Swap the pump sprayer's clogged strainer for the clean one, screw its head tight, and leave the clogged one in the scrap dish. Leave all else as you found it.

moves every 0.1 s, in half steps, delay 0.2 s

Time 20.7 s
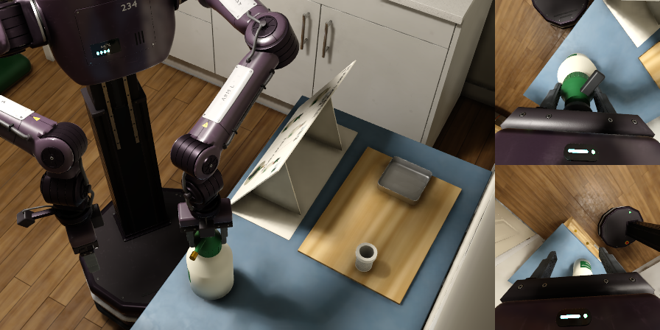C552 R419798429501600500463500593082e356704465 L476829453500600500599500512060e511732514

hold
hold
hold
hold
L500496503
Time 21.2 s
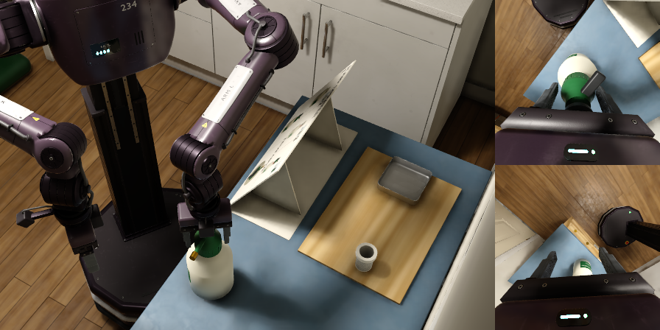C552 R419798429501600500463500593082e356704465 L476829454500600500599500512084e511732514

L500484503
L500466503
L501446506497500500500
L501438508494502501500e512458514
L503454517487504501500e524454525
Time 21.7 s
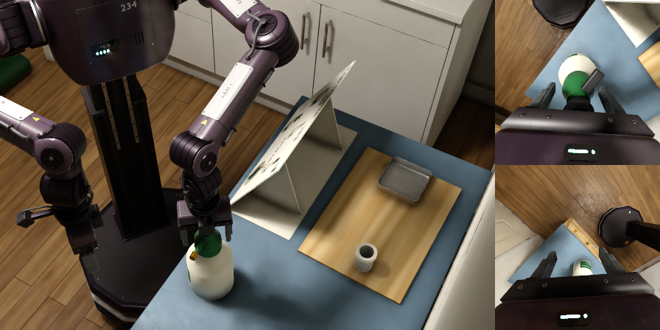C552 R419798429501600500463500593082e356704465 L476825453500600500599500512084e511730514

L503476527479506502526e542472537
L502496536470510504500
R504498505 L501510540464514506500
R516498509 L502530543458516512500
R533500516 L498544540452514515500
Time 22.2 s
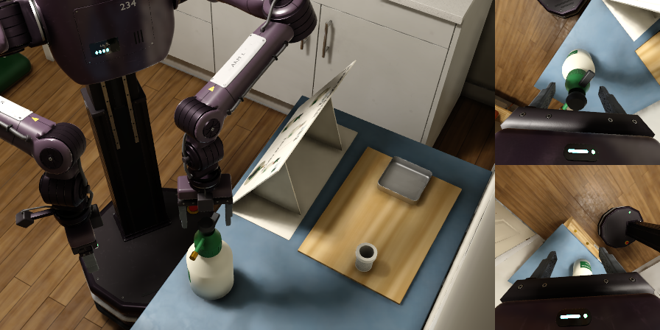C552 R418798429501600500463500593082e356703464 L476816458498599484600503507085e522722524

R558504526 L497548532450508511500
R578506535 L497548522454502506500
R587506540500498500500 L498542513460494501500e523554543
R589508541 L497536508465490497500
R590508539e586506502 L497532505472490495500e502554514
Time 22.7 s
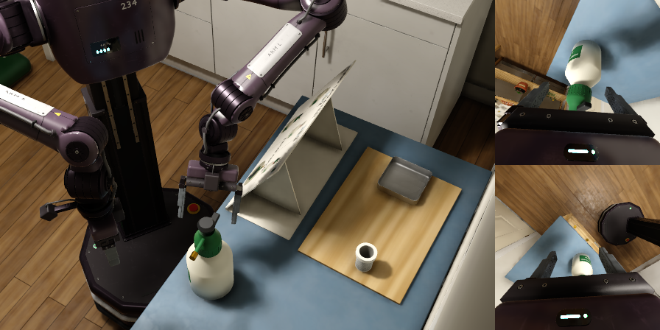C552 R433799435500600500463500593082e369704462 L475828468487580442599512494110e541738548

R590506539 L497528505475490494500e497560510
R590506542500498500500 L498524503477488494500e494558505
R590506542 L498522503480490493500e488558499
R587506540 L496520502480492493500e483556493
R579506537 L496520502480492493500e478556487
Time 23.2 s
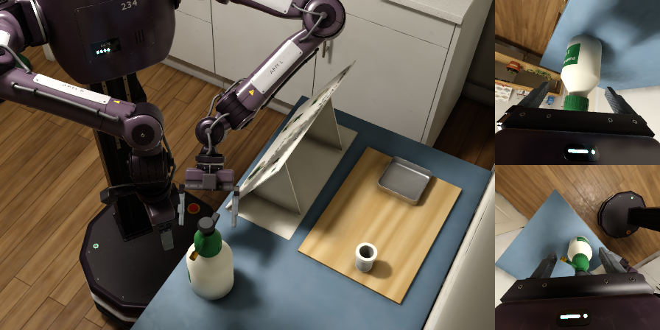C552 R459801446500600500462500592082e393707465 L475836469497564423600507502110e540753551

R559504527 L496518502480492493500e472560485
R534502517 L493520503479492492500e466566486
R513500509 L492522501476492493500e459572488
L493522503475492494500e456574496
L496520502477494494500e463562503
